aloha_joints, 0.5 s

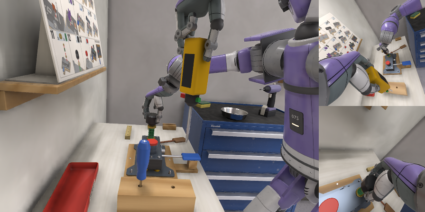R joints 94 48 -80 123 45 -115 122, 458 -212 160, 1 1 -100, 56 -83 0, 44, tips 15 17 124, 24 76 126, 6 76 125, -11 43 56. L joints 120 53 -62 112 107 -83 1, 425 115 408, -1 2 -100, -44 90 2, 35, tips 17 -19 124, 25 -70 126, 7 -69 125, -10 -43 56. Torso joints 454. Base. Camera 552 501 403, -16 -95 -26, -99 14 9
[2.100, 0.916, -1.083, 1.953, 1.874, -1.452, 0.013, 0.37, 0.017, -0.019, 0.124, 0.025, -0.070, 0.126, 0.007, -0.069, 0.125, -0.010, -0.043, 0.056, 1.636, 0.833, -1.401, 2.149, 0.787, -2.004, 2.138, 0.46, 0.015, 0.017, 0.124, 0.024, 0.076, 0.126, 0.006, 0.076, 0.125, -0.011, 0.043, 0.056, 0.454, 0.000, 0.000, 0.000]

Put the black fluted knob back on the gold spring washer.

[2.105, 0.915, -1.080, 1.952, 1.877, -1.455, 0.015, 0.21, 0.022, -0.065, 0.106, 0.021, -0.046, 0.118, 0.006, -0.049, 0.117, -0.010, -0.044, 0.056, 1.845, 0.794, -1.632, 2.093, 0.966, -1.967, 2.362, 0.50, 0.015, 0.014, 0.125, 0.025, 0.078, 0.126, 0.006, 0.078, 0.126, -0.010, 0.042, 0.056, 0.453, 0.000, 0.000, 0.000]
